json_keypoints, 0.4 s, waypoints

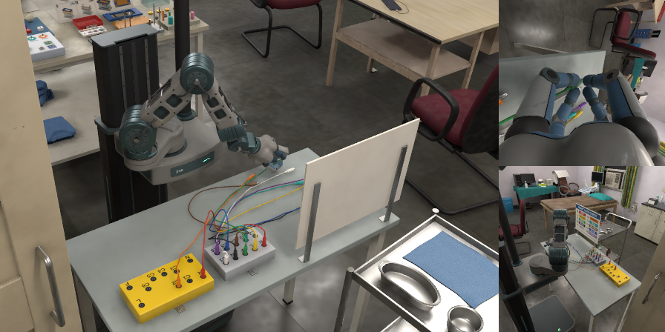R 296 325 48, -1 77 -64, 70 46 54, 15, tips 0 -19 156, 16 0 156, 0 15 156, -18 0 156. Base. Camera 1520 -892 1289, -60 53 -60, 63 77 5
{"arm": {"points": [297.5, 232.5, 125.4, 283.4, 316.4, 39.0, 308.0, 332.8, 58.0], "thumb": [0.0, -19.0, 156.4], "index": [15.6, 0.0, 155.6], "middle": [0.0, 15.1, 155.5], "ring": [-18.0, 0.0, 156.5]}, "base": [0.0, 0.0, 0.000]}

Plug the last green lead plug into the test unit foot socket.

{"arm": {"points": [298.3, 229.1, 131.1, 286.5, 313.1, 44.5, 310.8, 328.6, 63.0], "thumb": [0.0, -17.8, 156.0], "index": [15.3, 0.0, 155.4], "middle": [0.0, 15.3, 155.5], "ring": [-15.6, 0.0, 155.0]}, "base": [0.1, 0.0, 0.000]}
